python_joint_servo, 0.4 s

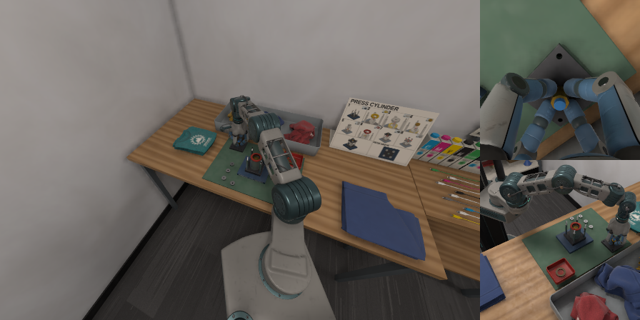R joints 22 -31 63 47 0 70 42, 738 27 42, 0 0 -100, 84 -54 0, 19, tips 0 -19 158, 20 0 157, 0 19 158, -20 0 158. Torso joints 586. Base. Camera 16 149 734, 64 -12 -76, -18 -98 0
arm.servo_j([0.376, -0.542, 1.094, 0.821, -0.001, 1.229, 0.740])
arm.gripper.move(0.019)
arm.move_thumb(0.000, -0.019, 0.158)
arm.move_index(0.020, 0.000, 0.157)
arm.move_middle(0.000, 0.019, 0.158)
arm.move_ring(-0.020, 0.000, 0.158)
torso.move(0.586)
base.move(0.000, 0.000, 0.000)

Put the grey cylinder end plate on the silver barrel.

arm.gripper.move(0.002)
arm.move_thumb(0.000, -0.004, 0.151)
arm.move_index(-0.001, 0.000, 0.147)
arm.move_middle(0.000, -0.003, 0.146)
arm.move_ring(0.002, 0.000, 0.146)
